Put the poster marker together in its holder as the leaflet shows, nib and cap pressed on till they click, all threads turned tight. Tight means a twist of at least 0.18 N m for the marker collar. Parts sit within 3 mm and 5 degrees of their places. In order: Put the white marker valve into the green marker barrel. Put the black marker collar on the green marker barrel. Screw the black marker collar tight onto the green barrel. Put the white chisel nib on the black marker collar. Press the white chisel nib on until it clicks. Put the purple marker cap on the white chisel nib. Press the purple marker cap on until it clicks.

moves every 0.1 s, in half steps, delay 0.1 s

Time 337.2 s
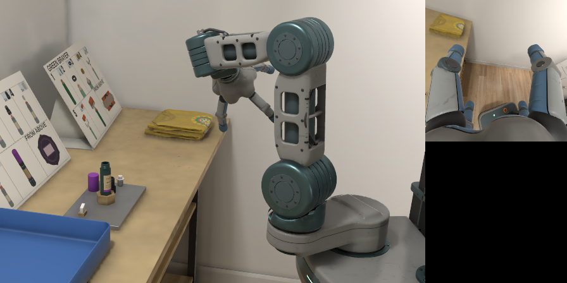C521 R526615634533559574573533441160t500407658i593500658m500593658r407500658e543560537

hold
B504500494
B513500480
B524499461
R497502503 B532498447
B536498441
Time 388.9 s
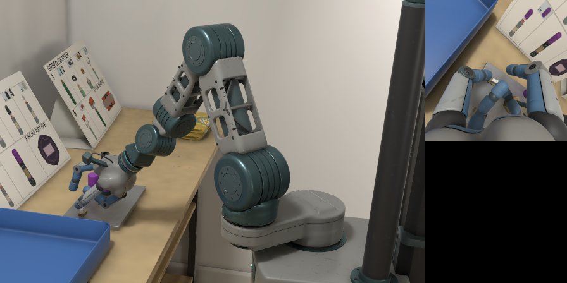C521 R431675603434571523533500594029t500476658i541500657m500524657r519500625e504569563

R494512508500496500500r505500490
R491524516500492500500r503500492
R493530512499492502500r501500494
R496528505r501500494
R498516499r500500494
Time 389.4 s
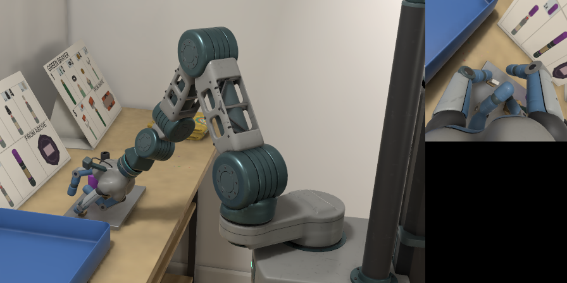C521 R429680605432571520529500596029t500476658i541500657m500524657r524500613e501573570

R500506500r500500494
Rr500500494
Rr500500494
Rr500500494
Rt500508500m500493501r500500494
Rr499500494
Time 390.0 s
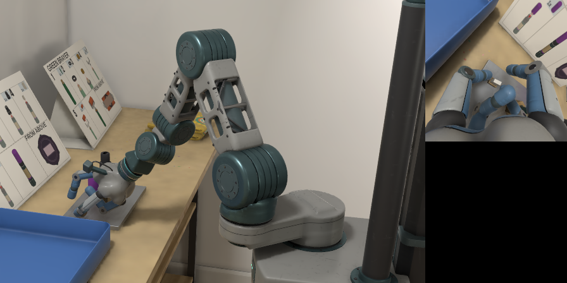C521 R429681605432571520529500596029t500476658i541500657m500524657r524500604e500573570

Rm500493500
Rm500495499
hold
Rt500501500
Rm500499500
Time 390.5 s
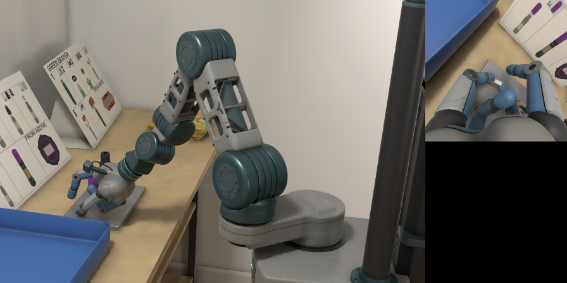C521 R429681605432571520529500596014t500483658i541500657m500516658r523500598e500573570

hold
Rt500502499m500498500
Rt500502498
Rm500497499
Rm500497498
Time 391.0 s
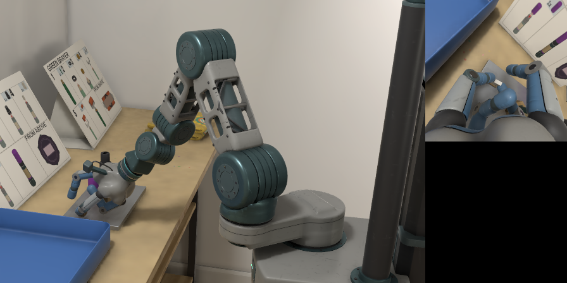C521 R429681605432571520529500596013t500485657i541500657m500516658r523500598e500573570

Rm500496497
R500494500t500501500
R500470500500502503500t500501501
R502442501500504510500
R506410505496508525500e548474466
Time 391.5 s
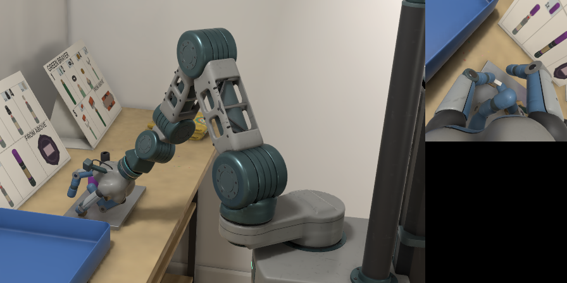C521 R429679605432570520529500596012t500484657i541500657m500515657r523500598e501572569

R512388514494510538500
R521380528493510542500
R530386547494510541500
R539412564497506528500
R543442572
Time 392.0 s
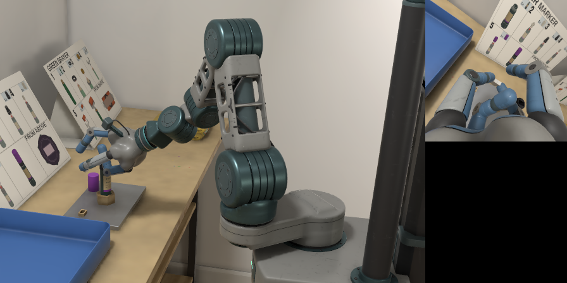C521 R434649612415547525535515592012t500484658i541500657m500515656r523500598e516565564

R538478566
R528504549
R516510525
hold
hold
